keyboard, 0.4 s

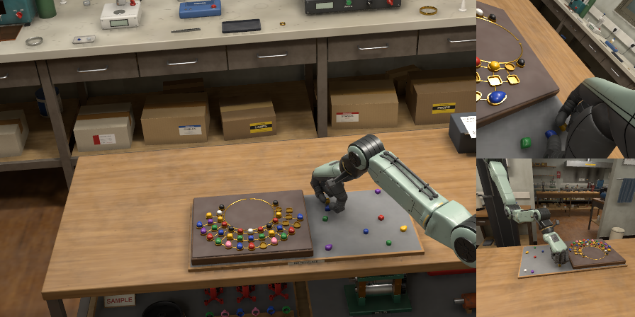R 154 1193 1533, 0 100 1, -51 -1 86, 8, tips 22 37 129, 23 76 131, 8 52 89, -14 49 80. Camera 1216, -4 56 83, 100 7 0

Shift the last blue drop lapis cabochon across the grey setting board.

> f7 x7 thumb 0 5 -1 index 1 -4 0
